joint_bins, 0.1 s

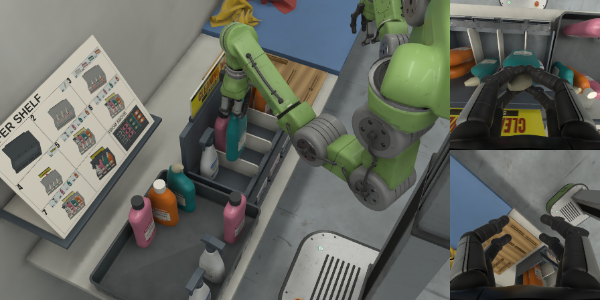R joints 63 -28 82 55 127 139 -71, 250 -538 211, 0 0 -100, -70 71 0, 50, tips 18 -33 146, 18 33 147, -18 33 147, -18 -33 146. L joints -24 -9 77 49 108 161 44, 474 21 278, 0 1 -100, -2 100 1, 0, tips 19 6 146, 18 -6 146, -18 -6 146, -18 6 146. Torso joints 834. Base. Camera 106 874 1311, 26 -55 -79, -90 -43 0

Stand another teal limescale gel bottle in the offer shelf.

128 128 128 128 128 128 128 101 128 128 128 128 128 128 128 128 128 128 128 128 117 144 113 127 129 127 139 0 128 128 128 128 128 128 128 128 128 128 128 128 128 128 128 128
